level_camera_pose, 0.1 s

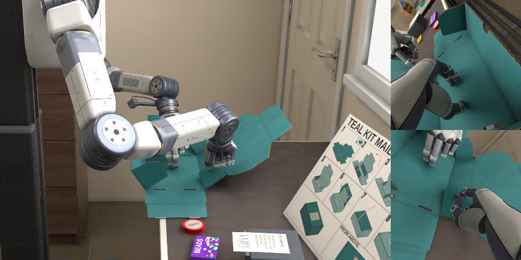R 70 670 1437, -1 100 -3, 10 3 99, 0, tips 33 78 94, 29 109 121, 5 40 64, -10 38 59, -22 37 54. L -45 702 1611, 15 99 -1, -17 3 99, 39, tips 14 -20 124, 23 -74 125, 6 -73 125, -10 -41 62, -21 -40 56. Base. Camera 720, 1 35 94, 100 -3 0
R518668609499600497510503599000t500500500i500500500m500500500r500500500l500500500 L489675653515599499483503599039t500500500i500500500m500500500r500500500l500500500 B500500500

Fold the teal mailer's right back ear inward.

R520670611499600493510507599000i500501499m500500501r500500501 L489678653514599499484504599039t501500501i500501500m500499500r500500502
